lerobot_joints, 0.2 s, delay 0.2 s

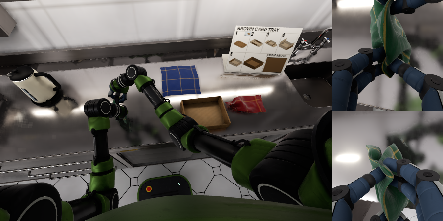R joints -29 32 69 49 -71 118, 593 187 141, 1 30 -96, -5 -95 -30, 0, tips 0 -10 144, 12 3 147, -12 2 145. L joints -3 -4 122 24 -97 85, 508 191 140, 44 25 -86, -5 -95 -30, 0, tips 0 7 143, 12 -8 145, -12 -5 146. Torso joints 760. Base. Camera 99 -8 847, 48 -7 -88, -15 -99 0
{"right_j1.pos": -28.5, "right_j2.pos": 31.9, "right_j3.pos": 69.5, "right_j4.pos": 49.3, "right_j5.pos": -71.2, "right_j6.pos": 118.0, "right_grip.pos": 0, "right_thumb_x.pos": 0.0, "right_thumb_y.pos": -10.2, "right_thumb_z.pos": 143.8, "right_index_x.pos": 11.5, "right_index_y.pos": 2.8, "right_index_z.pos": 146.8, "right_middle_x.pos": -11.5, "right_middle_y.pos": 2.1, "right_middle_z.pos": 145.5, "left_j1.pos": -3.2, "left_j2.pos": -3.8, "left_j3.pos": 122.4, "left_j4.pos": 24.0, "left_j5.pos": -96.9, "left_j6.pos": 85.2, "left_grip.pos": 0, "left_thumb_x.pos": 0.0, "left_thumb_y.pos": 7.3, "left_thumb_z.pos": 143.4, "left_index_x.pos": 11.5, "left_index_y.pos": -8.5, "left_index_z.pos": 145.3, "left_middle_x.pos": -11.5, "left_middle_y.pos": -5.3, "left_middle_z.pos": 146.4, "t1.pos": 759.7, "forward.pos": 0.0, "left.pos": 0.0, "turn_left.pos": 0.0}

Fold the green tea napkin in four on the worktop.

{"right_j1.pos": -25.4, "right_j2.pos": 28.4, "right_j3.pos": 70.3, "right_j4.pos": 52.9, "right_j5.pos": -71.2, "right_j6.pos": 113.2, "right_grip.pos": 0, "right_thumb_x.pos": 0.0, "right_thumb_y.pos": 17.5, "right_thumb_z.pos": 127.4, "right_index_x.pos": 11.5, "right_index_y.pos": -21.0, "right_index_z.pos": 132.1, "right_middle_x.pos": -11.5, "right_middle_y.pos": -18.8, "right_middle_z.pos": 132.9, "left_j1.pos": -9.1, "left_j2.pos": -5.0, "left_j3.pos": 119.1, "left_j4.pos": 20.6, "left_j5.pos": -91.1, "left_j6.pos": 87.5, "left_grip.pos": 0, "left_thumb_x.pos": 0.0, "left_thumb_y.pos": -17.6, "left_thumb_z.pos": 128.5, "left_index_x.pos": 11.5, "left_index_y.pos": 11.5, "left_index_z.pos": 135.4, "left_middle_x.pos": -11.5, "left_middle_y.pos": 17.7, "left_middle_z.pos": 133.4, "t1.pos": 759.7, "forward.pos": -0.1, "left.pos": 0.0, "turn_left.pos": 0.0}
